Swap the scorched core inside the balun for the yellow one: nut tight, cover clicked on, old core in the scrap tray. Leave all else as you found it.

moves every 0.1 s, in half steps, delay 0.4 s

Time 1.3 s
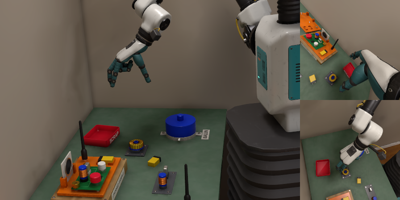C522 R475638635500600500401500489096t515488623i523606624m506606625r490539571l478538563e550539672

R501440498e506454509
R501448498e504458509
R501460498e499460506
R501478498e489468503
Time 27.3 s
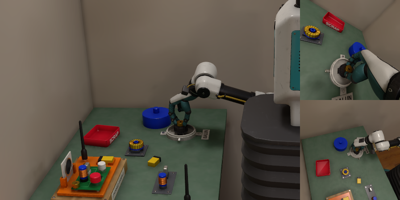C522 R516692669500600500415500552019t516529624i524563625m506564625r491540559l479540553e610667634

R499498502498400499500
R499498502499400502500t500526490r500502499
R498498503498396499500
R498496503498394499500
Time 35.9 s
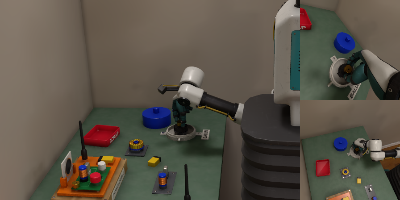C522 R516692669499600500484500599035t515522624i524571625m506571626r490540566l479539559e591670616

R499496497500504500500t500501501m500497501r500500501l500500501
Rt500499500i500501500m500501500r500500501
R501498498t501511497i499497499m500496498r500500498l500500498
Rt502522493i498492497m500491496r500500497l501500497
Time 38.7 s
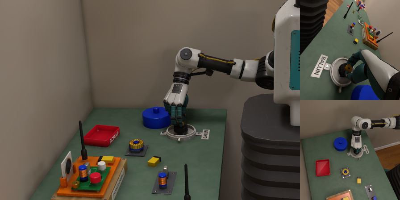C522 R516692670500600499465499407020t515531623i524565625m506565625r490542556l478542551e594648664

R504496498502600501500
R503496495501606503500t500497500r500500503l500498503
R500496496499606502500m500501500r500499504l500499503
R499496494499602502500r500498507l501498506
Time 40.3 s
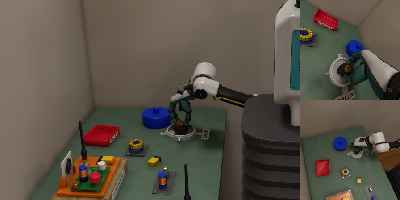C522 R516692669499600499437500577034t515522624i524571625m506571625r490541565l479539559e604669627

R499496497501548498500t500504499i500499500m500499500
R501496498501526498500t500501500i500499500m500499500
R501496498501506498500t500499500i500494500m500495500
R501496498500488500500t500499500i500495500m500495500
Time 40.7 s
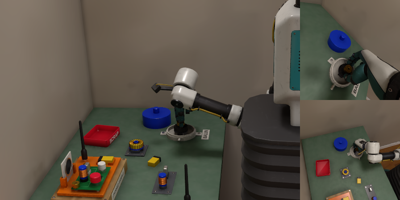C522 R516692669499600500504500600034t515522624i524571625m506571625r490540566l479539559e586669614

R501498498500462500500i500494500m500495500
R501498498500438500500t500505499i499496499m500498499
R502498497500412500500t501516496i498491497m500493497r500500498l500501498
R502496497500396500500t502526492i498487495m500489495r500500497l501500497
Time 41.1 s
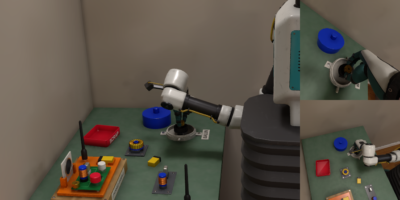C522 R516692669500600501526500596027t515525624i524567626m506567625r490540566l479539559e580668614

R501496498500390500500t502527491i498485495m499488495r500500497l501500497
R501496498500388500500t502526491i498484495m499487495r500500497l501501497
R501496498500386500500r500500497l501500497
R501496498499386502500i497484494m500489495r500500497l500500498
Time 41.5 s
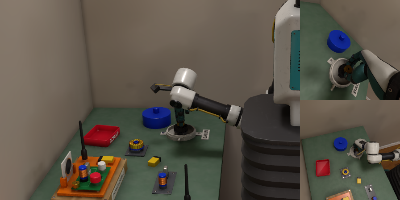C522 R516692669500600500490500599022t515527624i524564626m506563625r490540566l479539559e589670615

R501496498499390502500i496483494r500500497l500500498
R501496498497390501500
R501496498498394499500r500501497l500501498
R501496498498396499500
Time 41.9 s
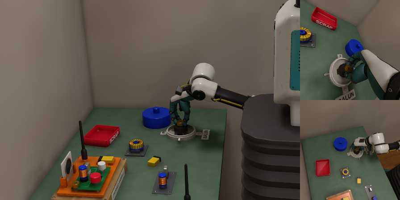C522 R516692669500600501425500566019t515529624i525564626m505562625r490540562l479540555e608667631

R501498498500398500500
R501496498500402500500
R503496499498398499500r499501499l500501499
R503496499498392499500
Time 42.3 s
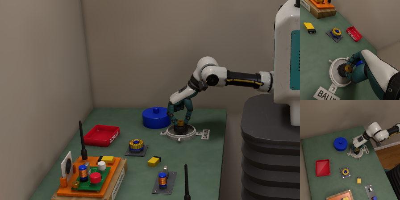C522 R516692670500600500400500499019t515529624i524564626m505562625r490540558l479540553e619652658

R503496499498398499500
R503496499498410499500t502524491i498483494r500501499
R503496499499436497500t501512497i499492498m500495498r500501500
R503496499501460498500t500499500i499500500m500501500r500499500
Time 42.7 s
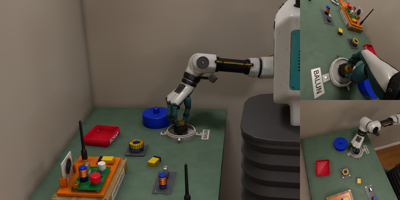C522 R516692669500600501422500437019t515529624i524564626m505562625r490541557l479541552e610645668

R503496499501482498500t500497500i499503500m500502500r500499500
Rt500496500i500504500m500504500
R503496499500498500500t500494500i500506499m500507500r500499502l500499502
Ri500505499m501507500r500499506l500499503
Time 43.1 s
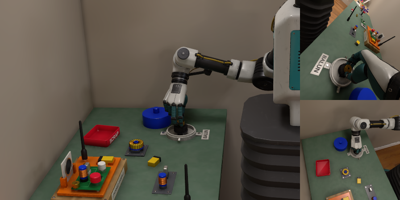C522 R515692669500600499471499404019t515529624i524564626m505562625r490542556l478541551e592649664

Rt500497500i500503499m501505500r500499505l501498506
R500498496500508500500i500500501m501501500l501499505
R499498497500530500500i500499500r500500502l500500503
R501498498500558500500i500499500r500500502l500500502
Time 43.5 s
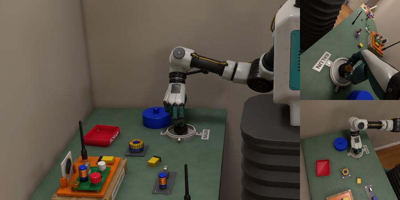C522 R516692670500600499479499402029t515525624i524569626m505568625r490541557l478541551e589649662

R503496499502586501500r500500502l500500502
R504496498502602501500r500500502
R502496497500606500500r500500502
R501496494499604502500
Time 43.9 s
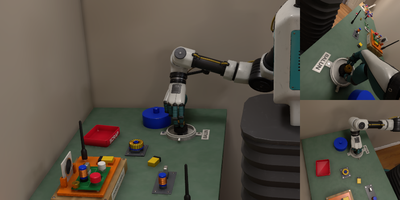C522 R516692670500600499472499404035t515522624i524572626m506572625r490540562l479539557e592649663

R499496494499602502500
R499496494502600501500
R498498496502602501500
R498498496502606501500
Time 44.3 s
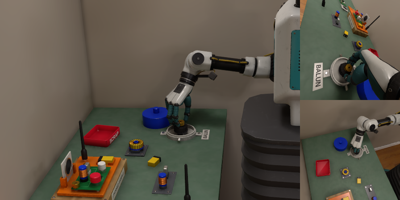C522 R516692670501600500422501438035t515522624i524571625m506571625r490540565l478539559e610644668

R499498497500608500500
R498498496501612498500
R499498497501616498500
R498500496501616498500
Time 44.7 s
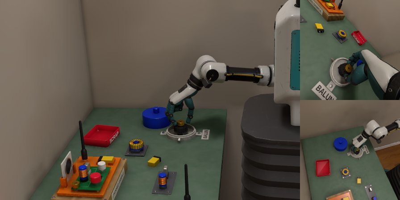C522 R516692669500600499400500500035t515522624i524571625m506571625r490540565l478539559e619651659

R498500496502616497500
R498500496500614496500
R498498496500606496500
R498496496501592498500
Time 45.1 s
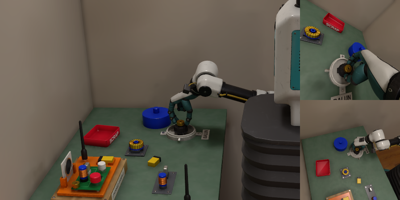C522 R516692669499600499426500567035t515522624i524571625m506571625r490540565l478539559e608667632

R498496496501570498500t500510500i500490500m500490500
R500496496501546498500t500511500i500489500m500489500
Rt501501500i500499500m500499500
R502496497500504500500t502509497i499498498m500498498r500501499l501500499
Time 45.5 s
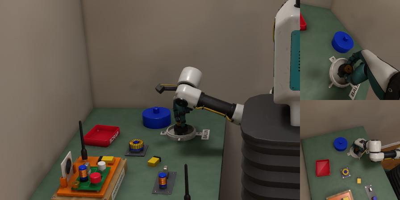C522 R516692669499600500491500600035t515522624i524571625m506571625r490540565l478539559e589670615

R501498498500484500500t503520494i498492497m500493496r500500497l501500497
R501498498500458500500t503527491i498487496m499488495
R501496498500432500500t502525491r500500497
R500496500500408500500t502526491i499486496m500488496r500500497l500500498
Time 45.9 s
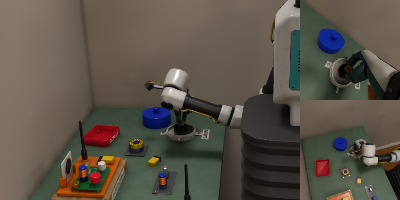C522 R516692669500600501526500597024t514527625i524565626m506565626r490540565l478539559e580668614

R502496501500394500500t501519494i499489497m501492497l501501498
R502496501500388500500t502520493r500500497l501501498
R500496500500388500500t502524491i498488496m500491496l500501498
R501496498500388500500t502526490i498487496m499490496r500501497l500500498
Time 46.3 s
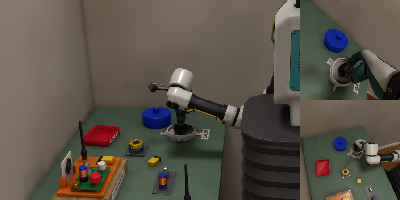C522 R516692669500600500502500600020t515530624i523565625m505564624r490540562l479539556e586669614

R501496498499390502500l500500498
R501496498499388502500i498486496l500501498
R498498499499392502500m500489496r500501499
R498498499498394499500
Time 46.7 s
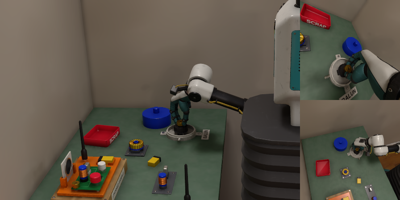C522 R516692669500600500435500576020t515529624i524565625m507563624r490540559l479540554e604669627

R500498500498398499500
R500498500498400499500i497485495r499501499
R500498500498402499500
R501498498498398499500
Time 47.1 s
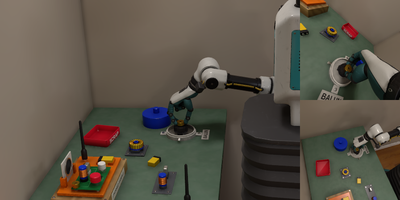C522 R516692669500600501401500512019t515530624i525565625m506564625r490541557l478541551e618655654

R501498498498392499500t502522493i497486496m500490496r500501499
R501496498500400500500t503524491i497485495m500488495
R501496498500416500500t503521493i498487496m500490496r500501500
R501496498500442500500t501509498i499495499m500496499
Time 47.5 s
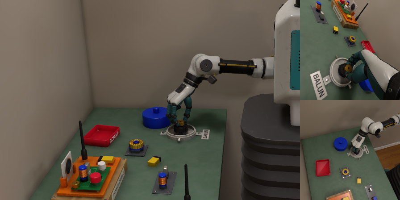C522 R516692670500600500414500449019t515530623i525565625m506564625r490542556l478542551e613644668

R501496498501466498500t500499500i500501500m500501500r500499500
R503498499501506498500t500498500i500503500m500503500
R503498499501542498500t499496500i500505500m500505500
R506498499500578500500t500494500i500506500m500506500r500499504l500500502
